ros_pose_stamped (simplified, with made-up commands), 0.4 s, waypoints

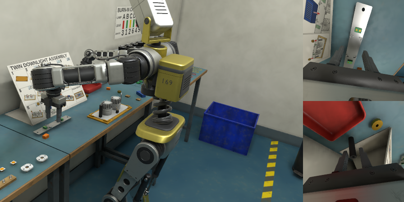R 621 -217 60, 17 44 -88, -93 36 0, 32. L 447 175 47, 1 0 -100, -100 2 -1, 52. Base. Camera -421 1150 713, 33 -86 -38, -90 -41 13
right_pose: {position: {x: 0.6215, y: -0.2169, z: 0.0598}, orientation: {x: -0.546, y: 0.801, z: 0.138, w: 0.201}}
right_gripper: {position: 0.0318}
left_pose: {position: {x: 0.4465, y: 0.1754, z: 0.0469}, orientation: {x: -0.701, y: 0.713, z: -0.003, w: 0.002}}
left_gripper: {position: 0.0523}
base: {forward: 0.0000, left: 0.0000, turn_left: 0.000}

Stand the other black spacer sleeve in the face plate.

right_pose: {position: {x: 0.6209, y: -0.2167, z: 0.0599}, orientation: {x: -0.547, y: 0.801, z: 0.138, w: 0.201}}
right_gripper: {position: 0.0000}
left_pose: {position: {x: 0.4458, y: 0.1749, z: 0.0467}, orientation: {x: -0.698, y: 0.717, z: -0.002, w: 0.000}}
left_gripper: {position: 0.0513}
base: {forward: -0.0001, left: 0.0000, turn_left: 0.000}
